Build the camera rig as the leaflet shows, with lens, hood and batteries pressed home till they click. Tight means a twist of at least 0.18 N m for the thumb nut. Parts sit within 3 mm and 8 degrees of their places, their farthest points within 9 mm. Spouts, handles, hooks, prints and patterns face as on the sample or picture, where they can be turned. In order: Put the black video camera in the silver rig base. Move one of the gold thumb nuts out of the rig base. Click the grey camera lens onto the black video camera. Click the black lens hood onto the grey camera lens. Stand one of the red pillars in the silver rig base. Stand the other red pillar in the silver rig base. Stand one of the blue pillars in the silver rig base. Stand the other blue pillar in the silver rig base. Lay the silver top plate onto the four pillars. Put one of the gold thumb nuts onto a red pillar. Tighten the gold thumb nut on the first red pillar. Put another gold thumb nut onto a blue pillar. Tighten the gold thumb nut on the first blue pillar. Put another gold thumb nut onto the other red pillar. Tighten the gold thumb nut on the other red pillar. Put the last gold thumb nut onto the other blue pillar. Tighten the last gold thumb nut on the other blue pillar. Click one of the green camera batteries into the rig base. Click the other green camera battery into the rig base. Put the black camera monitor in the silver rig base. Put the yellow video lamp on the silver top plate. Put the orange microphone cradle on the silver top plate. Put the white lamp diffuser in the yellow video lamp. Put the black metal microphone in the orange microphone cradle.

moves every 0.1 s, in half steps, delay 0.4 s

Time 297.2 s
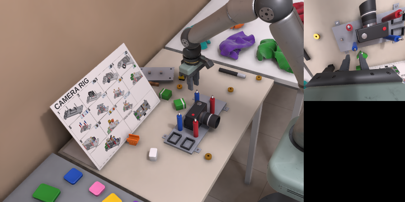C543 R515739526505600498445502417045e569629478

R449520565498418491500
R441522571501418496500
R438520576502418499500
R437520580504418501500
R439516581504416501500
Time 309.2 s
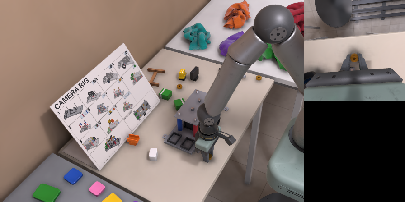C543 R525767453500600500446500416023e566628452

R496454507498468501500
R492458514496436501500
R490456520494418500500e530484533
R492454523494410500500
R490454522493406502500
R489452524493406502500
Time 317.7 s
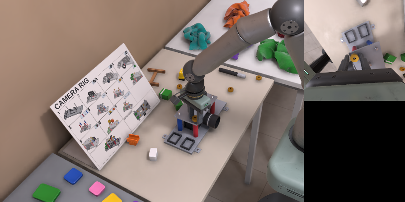C543 R516743480500600500422500562033e577622454

R500500500498394499500
R501500498500394500500
R500500500500394500500
R500500500500394500500
R500500500500394500500
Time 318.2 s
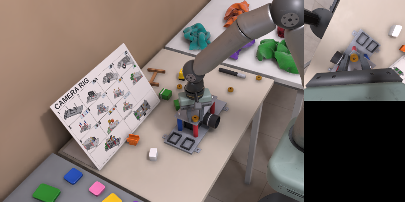C543 R515742480500600500406500466033e578621460

R501500498500394500500
R500500500500394500500
R500500500500394500500e503502511
R500500500500394500500
R501500498500394500500
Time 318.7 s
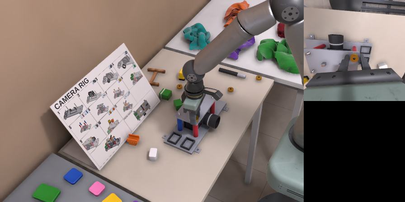C543 R516742480500600500480500402033e579621465

R500500500500394500500
R500502500500394500500
R500500500500394500500
R502500501500394500500
R502500501500394500500
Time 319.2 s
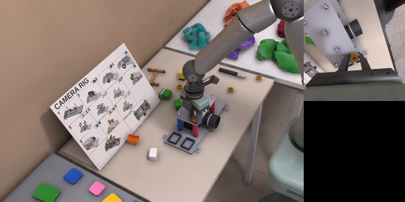C543 R516742479500600500573500431033e580621469

R500500500500394500500
R500500500500394500500
R500500500500394500500
R500500500500396500500
R500500500500408500500
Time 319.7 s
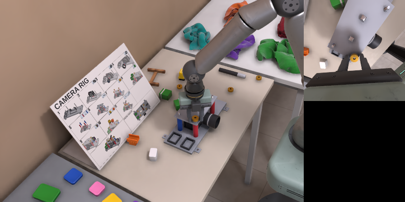C543 R516742479500600500597500526033e582622475

R500500500500424500467
R500500500500456500500
hold
hold
hold
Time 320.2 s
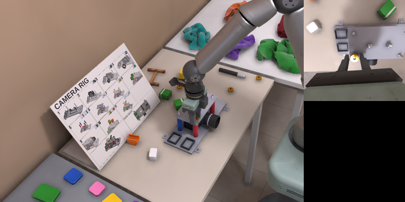C543 R516742479500600500536500593033e583623481

hold
R500500500498532499500
R500500500498566499500
R500500500500586500500
R500500500500600500500
R500500500500606500500
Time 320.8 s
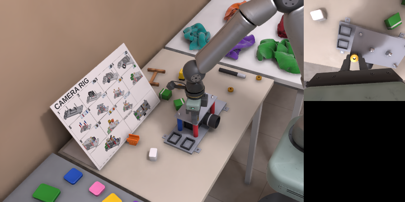C543 R516742480500600500527500596023e583623481

R500500500500606500500
R500500500500606500500
R500500500502606501500
R500500500500606500500
R500500500500606500500
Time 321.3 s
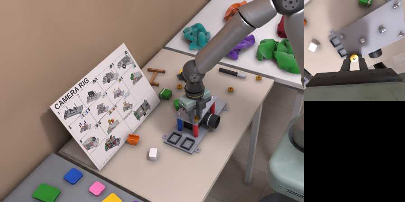C543 R516742480500600500592500539023e582622475

R500500500500606500500
R500500500500606500500
R500500500500606500500e492500475
R500500500500606500500
R500500500500606500500
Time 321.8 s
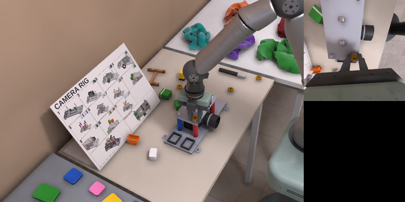C543 R516743480500600500581500442023e581621469

R500500500500606500500
R500500500500606500500
R500500500500606500500
R500500500500606500500
R500500500500606500500
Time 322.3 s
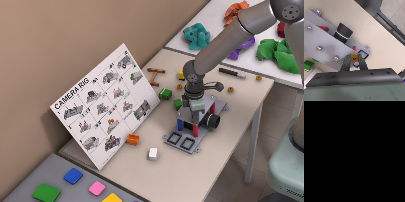C543 R516743480500600500493500400023e579621464

R500500500500606500500
R500500500500606500500
R500500500500606500500
R500500500500606500500
R500500500500606500500
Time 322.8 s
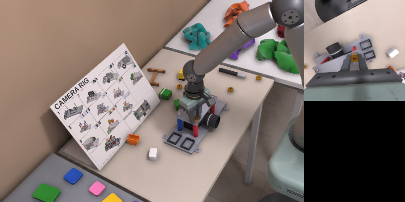C543 R516743480500600500411500453023e578622459

R500500500500606500500
R500500500500608500500
R500500500500608500500
R500500500500606500500
R500500500500602500500e490506468
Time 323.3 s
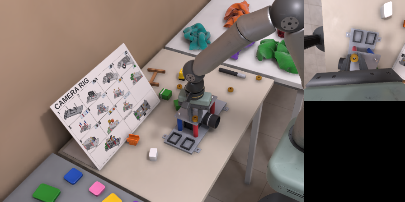C543 R516743480500600500414500551023e576622453

R500500500500592500500
R500500500500576500510
R500500500500544500500
hold
hold
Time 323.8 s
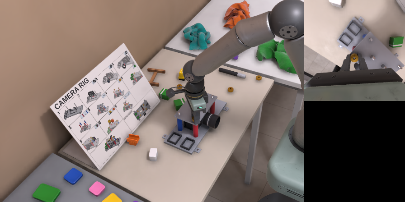C543 R516743480500600500496500600023e574624446

hold
hold
R500500500500468500500
R500500500500434500500
R500500500500414500500
R500500500500400500500
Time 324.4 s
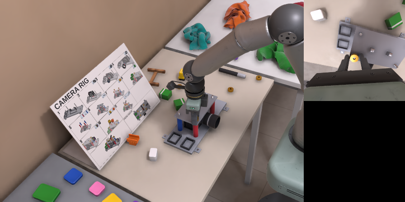C543 R516743480500600500524500597033e574624444

R500500500500394500500
R500500500500394500500
R500500500500394500500
R499500502500394500500
R499500502500394500500
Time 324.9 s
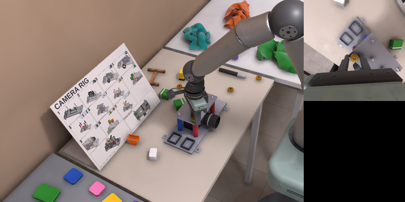C543 R516743480500600500453500588033e576623451

R498500499500394500500
R498500499500394500500
R500500500498394499500
R500500500498394499500
R500500500500394500500
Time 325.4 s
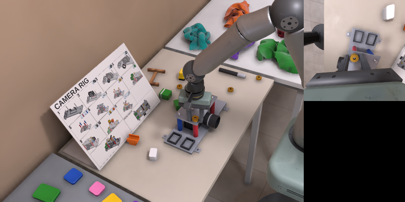C543 R516743480500600500400500506033e577622457

R501500498500394500500
R500500500500394500500
R500500500500394500500
R500500500500394500500
R500500500500394500500
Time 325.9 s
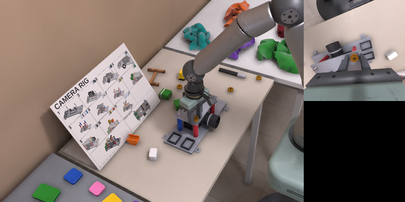C543 R516743480500600500443500418033e579621462

R500500500500394500500
R501500498500394500500
R501502498500394500500
R500502500500394500500
R500500500500394500500
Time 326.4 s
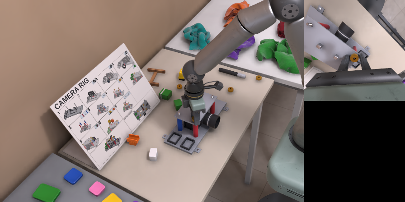C543 R516743480500600500540500408033e580621468

R500498500500394500500
R502500501500394500500
R502500501500394500500e505502514
R500500500500394500500
R500500500500394500500
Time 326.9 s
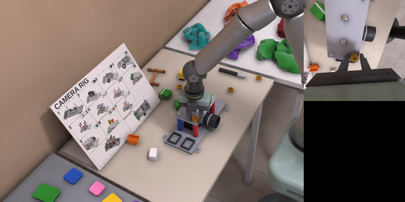C543 R516743479500600500599500486033e581622473

R499500502500396500500
R500500500500408500500
R500500500500426500467
R500500500498456499500
hold
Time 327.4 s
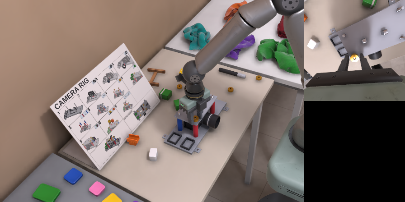C543 R516743480500600500564500577033e582623478

hold
hold
hold
R501500498500532500500
R501500498500564500500
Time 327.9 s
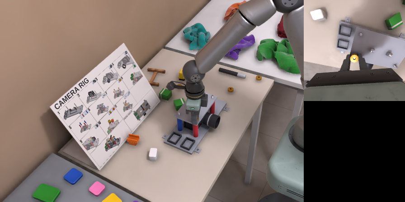C543 R516743480500600500523500597023e583623481

R501500498500586500500
R501500498500600500500
R501500498502604501500
R501500498502604501500
R501500498500604500500
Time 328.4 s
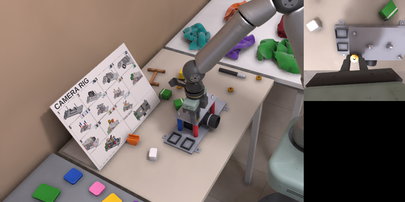C543 R516743480500600500561500579023e582623479

R501500498500606500500
R501500498500606500500
R500500500500604500500
R498500499500604500500
R498500499500606500500
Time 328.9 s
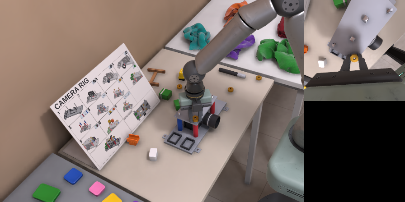C543 R516743480500600500600500491023e581622472

R498500499500606500500
R498500499500606500500
R498500499500604500500
R500500500500604500500
R500500500500604500500
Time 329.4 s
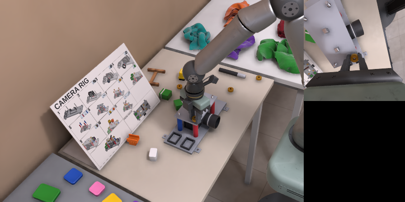C543 R516743480500600500545500411023e580622467

R500500500500606500500
R500500500500606500500
R500500500500602500500
R500500500500590500500e494502478
R500500500500574500500
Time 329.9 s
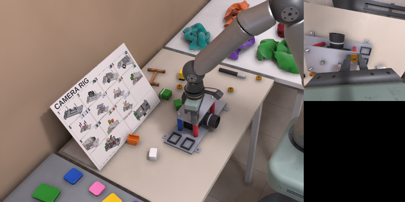C543 R516743480500600500449500414023e578622463

R500500500500544500500
hold
hold
R500500500500526500500
R500500500500554500500
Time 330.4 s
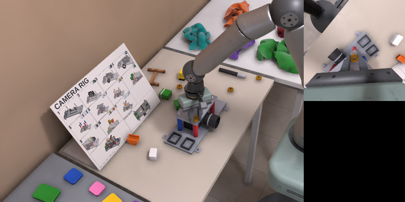C543 R516743480500600500404500471023e577622458

R500500500500570500500
R500500500500580500500
R500500500500586500500
R500500500500584500500
R500500500500574500500
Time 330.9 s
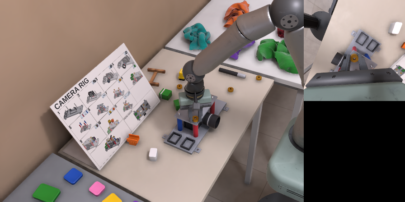C543 R516743480500600500400500506023e577622456

R500500500500562500500
R500500500500536500500
hold
hold
R500500500500520500500
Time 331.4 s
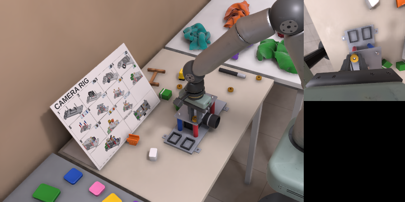C543 R516743480500600500430500572023e576623452

R500500500500540500500
R500500500500544500500
R500500500500540500510
R500500500500526500500
hold
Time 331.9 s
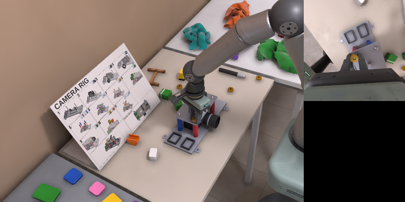C543 R516743480500600500446500584023e575623451

hold
hold
hold
hold
hold
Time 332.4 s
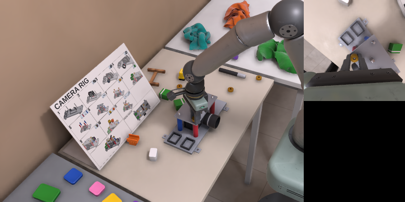C543 R516743480500600500464500593023e575623449

R500500500500472500500
R500500500500442500500
R500500500500424500500
R500500500500412500500
R500500500500408500500
R500500500500408500500
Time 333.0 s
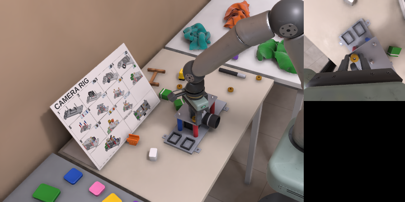C543 R516743480500600500445500583033e575623451

R500500500500408500500
R499500502500410500500
R499500502500418500500
R500500500500434500467
R500500500500462500500
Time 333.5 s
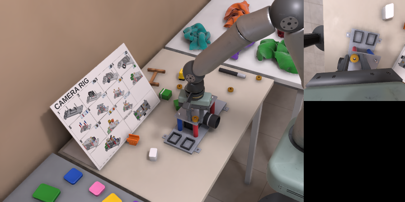C543 R516743480500600500401500512033e577622456

hold
R500500500
hold
hold
R500500500500526500500
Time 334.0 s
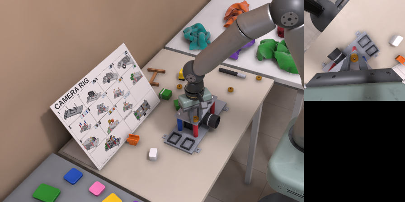C543 R516743480500600500407500463023e578622459

R500500500500554500500
R500500500500572500500
R500500500500582500500
R500500500500586500500
R500500500500584500500
R500500500500576500500
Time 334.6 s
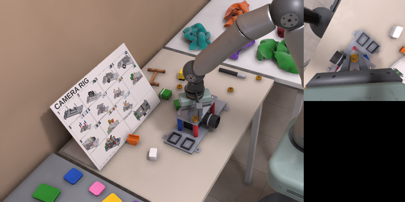C543 R516743480500600500400500498023e577622457

R500500500500564500500
R500500500500540500500
hold
hold
R500500500500502500510
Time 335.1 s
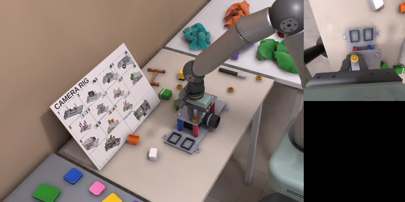C543 R516743480500600500423500564025e576622453

R500500500500502500509
hold
hold
hold
hold
